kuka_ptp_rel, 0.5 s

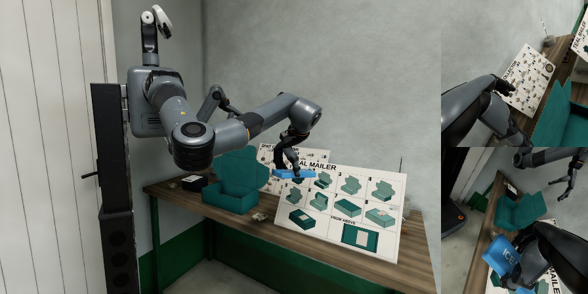R joints -2 60 8 118 94 -85 -74, 459 -334 284, 24 -2 -97, -6 100 -3, 52, tips 17 5 124, 26 74 124, 6 73 125, -14 42 56. L joints 17 5 -19 134 -5 -114 22, 482 147 381, 0 0 -100, -100 0 0, 96, tips 17 13 122, 29 -106 123, 6 -107 125, -18 -107 121. Torso joints 858. Base. Camera -30 -960 501, 35 92 -18, 93 -36 -1

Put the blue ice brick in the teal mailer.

R: PTP_REL {A1 11.26, A2 -7.67, A3 -26.29, A4 9.40, A5 -28.70, A6 8.01, A7 34.80}
R: GRIP(36.9)
L: PTP_REL {A1 0.01, A2 -0.02, A3 -0.23, A4 0.06, A5 -0.16, A6 -0.08, A7 0.11}
